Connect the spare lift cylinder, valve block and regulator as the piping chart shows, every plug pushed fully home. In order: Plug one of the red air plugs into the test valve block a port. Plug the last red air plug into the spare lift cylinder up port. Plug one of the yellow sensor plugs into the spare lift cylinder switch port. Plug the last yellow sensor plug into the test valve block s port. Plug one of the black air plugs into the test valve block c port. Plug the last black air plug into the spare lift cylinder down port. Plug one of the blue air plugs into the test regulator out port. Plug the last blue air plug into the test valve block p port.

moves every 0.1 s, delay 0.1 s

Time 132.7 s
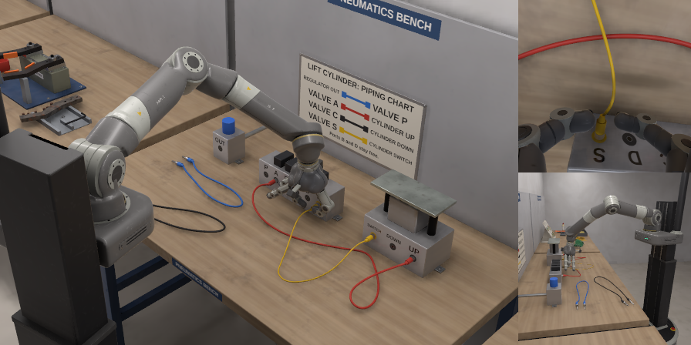C533 R537832719506598517421495561022t500476658i530625657m500522660r470625657e449708700

R475477490501491500500
R466482494501488500500
R458489501500486500500
R452496508501484500500
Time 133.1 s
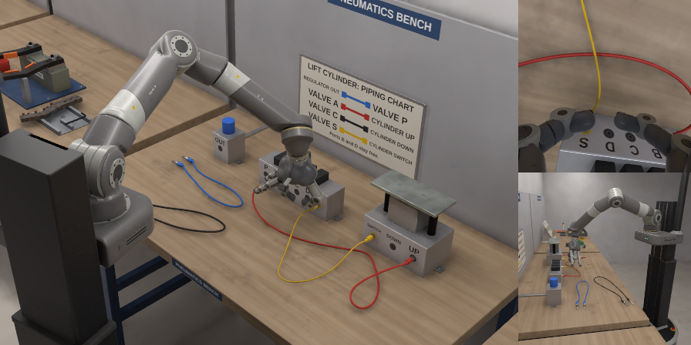C533 R524823716504598519413494548022t500476658i530625657m500522660r470625657e440696700

R449500512501483500500
R449500512501482501500e470487504
R449500512501482501500
R449501513501483500500
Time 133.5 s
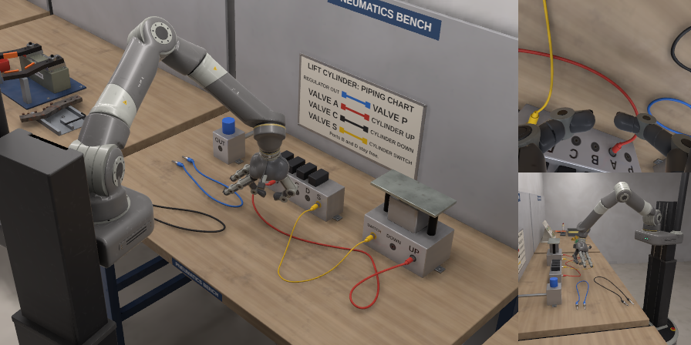C533 R504823720500598521404494527022t500476658i530625657m500522660r470625657e430690701

R449501513501483500500
R449500513501482501500
R449501513501482501500
R450501512501483500500e472492498
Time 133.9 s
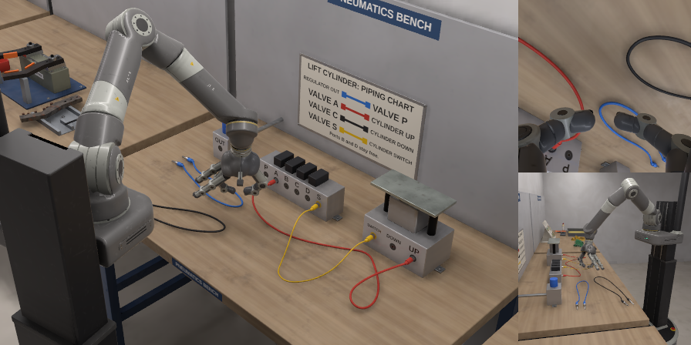C533 R479823727494597523400494496022t500476658i530625657m500522660r470625657e414684701

R449500513502483500500e471493497
R449500513502482501500e473495497
R450501512501482501500e475495496
R450501513501483501500e476494495
